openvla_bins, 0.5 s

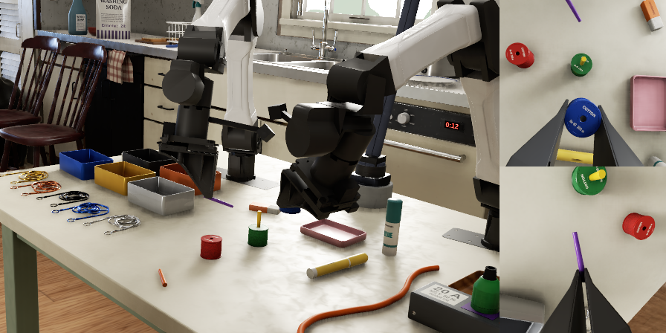R -71 44 1124, -12 99 2, 0 2 -100, 6. L 64 52 1031, -33 74 59, 79 -12 59, 33. Camera 403, 5 -97 -25

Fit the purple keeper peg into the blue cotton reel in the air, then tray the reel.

144 114 120 112 65 156 0 102 126 122 141 122 125 78
